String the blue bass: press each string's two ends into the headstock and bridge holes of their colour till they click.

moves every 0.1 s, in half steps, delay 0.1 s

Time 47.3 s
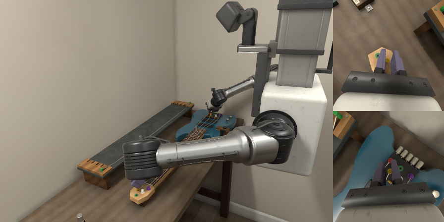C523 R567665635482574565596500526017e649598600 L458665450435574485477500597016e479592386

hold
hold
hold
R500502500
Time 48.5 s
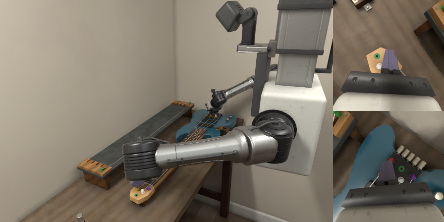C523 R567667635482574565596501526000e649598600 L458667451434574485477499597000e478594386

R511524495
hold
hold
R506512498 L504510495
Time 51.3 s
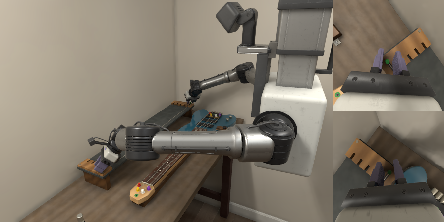C523 R535658664482574565596500526026e613595604 L418657469435575485477499597026e477592406

hold
hold
hold
hold
hold
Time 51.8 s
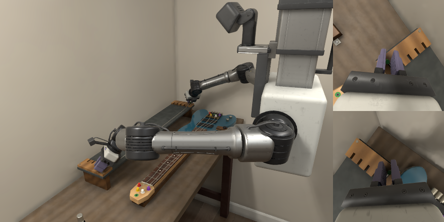C523 R535658664482574565596500526011e613595604 L418657469435575485477499597011e477592406

R500498500 L500498500
R500486500 L500486500
R502472499 L502472499
R509464496 L508466494
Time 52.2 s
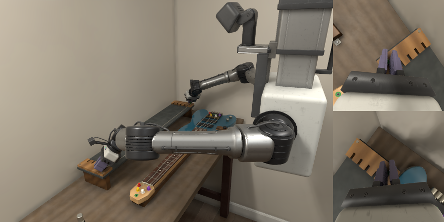C523 R535657664482574565596500527009e613594604 L418657469435575485477499597009e477591406

R519468489 L518470487
R541480475 L540480473
R559492462 L559490462
R576508452 L577508449
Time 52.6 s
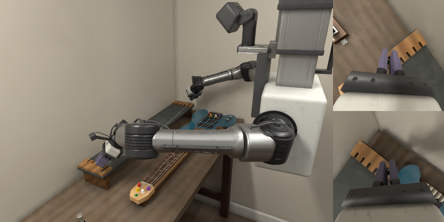C523 R539650661482574565596500527009e620592605 L422650466435574485477499597009e477587401

R586520445 L585520443e508494440
R591530441 L588530441
R591536441 L588534441
R586538445 L585536443
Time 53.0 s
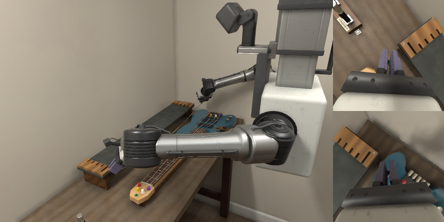C523 R555653650482574565596500527009e640595603 L439653455435574486477499597009e479586388

R578536451 L577536449
R560536461 L559536459
R540534473 L540534473
R519532489 L519532486
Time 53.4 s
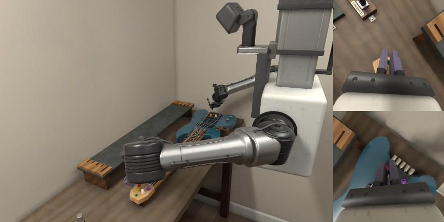C523 R571661640482574565596500527009e655598598 L455660445435574485477499597009e481590379

R505528496 L506530495497500500500
R500526500 L500526500
R500520500 L498520501
R502516499 L500516500e498504504
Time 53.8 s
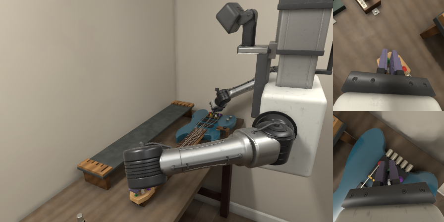C523 R574667638482574565596500526009e656599598 L457666443435574484477500597009e480593379

R502514499 L502512499e498498504
R503514498 L503512498
R503514498
L503510498
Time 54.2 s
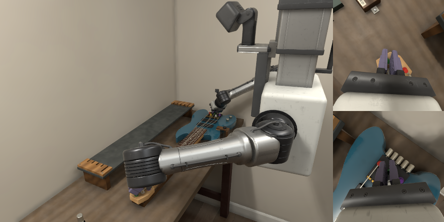C523 R574668638482574565596500526009e655598598 L457668443435574485477500597009e480594380

hold
hold
R502506499 L502504499
R502502499499500498510 L500502500502500499510
R500500500499500498507 L500502500502500499507
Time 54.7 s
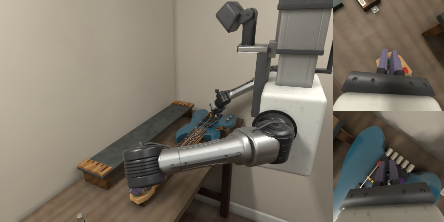C523 R574669638482574565596500526009e655598598 L457669443435574484477500597009e480594380

hold
R500500500500500500500
hold
hold
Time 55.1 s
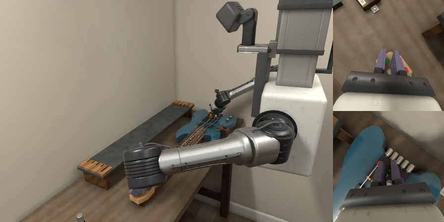C523 R574669638482574565596500526016e654598598 L457669443435575485477500597016e480594380

R500498500 L500498500
R502488499 L502488499
R502480499 L504478499
R500482500 L503480500
R500490500 L501488502
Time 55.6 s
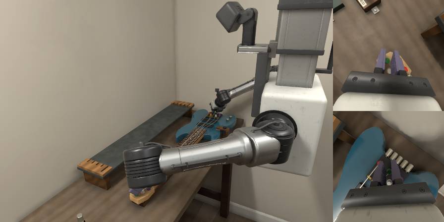C523 R574667638482574565596500526016e655598598 L458667443435575485477500597016e480593379

R500496500 L498494501
hold
hold
R500500500500500500484 L500500500500500500484
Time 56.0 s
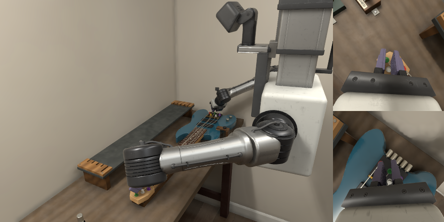C523 R574665638482574565596500526016e656598598 L458665443435575485477500597016e480592379

hold
hold
hold
hold
hold
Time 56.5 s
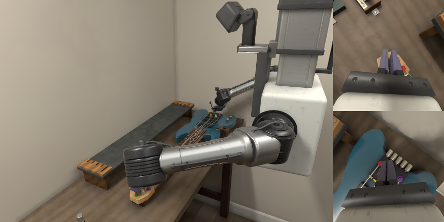C523 R574665638482574565596500526000e656598598 L458665443435575485477500597002e480592379

L500502500
R500506500 L500508500
R500514500 L500514500
R502516499 L502514499
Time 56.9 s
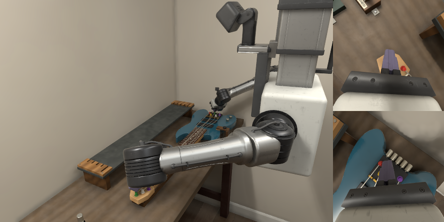C523 R574666638482574565596500526000e656598598 L458666443435575485477500597000e480592379

R503516498 L503512498
R506520495 L504518495
R508524494 L504522492
R510526493 L504520492
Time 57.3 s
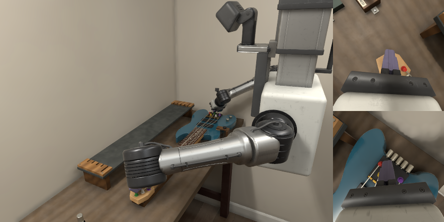C523 R574667639482573565596500526000e655598598 L458667444435574485477499597000e480593379

R508524494 L505522494
R508524494 L505522494
hold
hold
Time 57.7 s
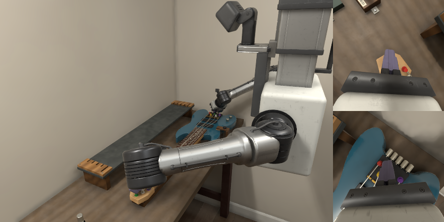C523 R574668638482573566596500527000e655598598 L458668443434574485477499597000e480594379

hold
R505512496 L502510496
R502498499 L502498499
R502482499 L500480500
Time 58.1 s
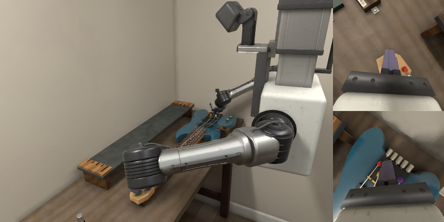C523 R574668638482573566596500527000e655598598 L458668443434574485477500597000e480594379

R500462500499500498540 L500460500500500500540
R497442500500500500540 L498442501500500500540
R498432501500500500540e522500489 L500434500500500500540
R500428500500500500540e522504489 L500428500500500500540e508456487
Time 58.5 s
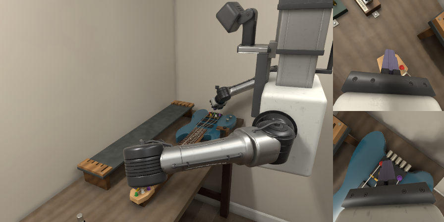C523 R574661638483574565596499526000e658598597 L458660443435574485477500597000e481590377

R500424500500500500540e519504491 L500424500500500500540e509452489
R498424501500500500540 L497424500500500500540
R500432500500500500540 L499430498500498500540
R500446500500500500540 L500446500500500500540
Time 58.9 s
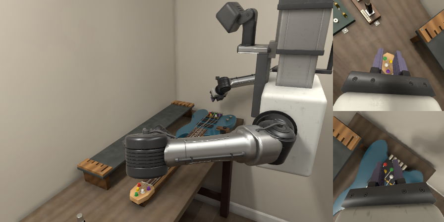C523 R574645638482574565596500527028e662598595 L458645443435574485477500597031e483581374

R500462500500502500540 L500462500500500500540
R500482500500502500540 L500482500500500500540
R500494500500500500539 L500494500500500500536
hold
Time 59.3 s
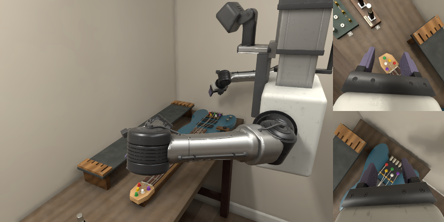C523 R574636638483574565597500526064e662598595 L458636443435575485477499597067e484577372

hold
hold
hold
hold
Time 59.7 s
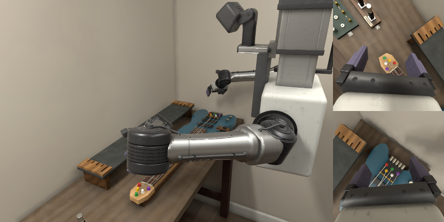C523 R574636638483574565596500526094e662598595 L458636443435575485477500597094e484577372

R500502500
hold
hold
hold
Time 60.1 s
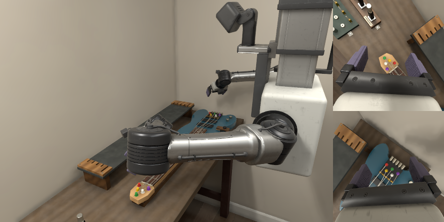C523 R574636638483574565596500526094e662598595 L458636443435575485477500597094e484577372

hold
hold
hold
hold
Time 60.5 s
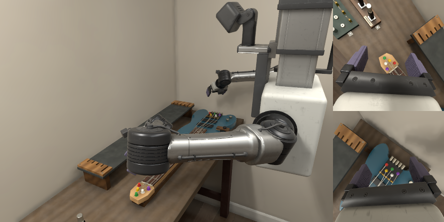C523 R574636638483574565596500526094e662598595 L458636443435575485477500597094e484577372

done
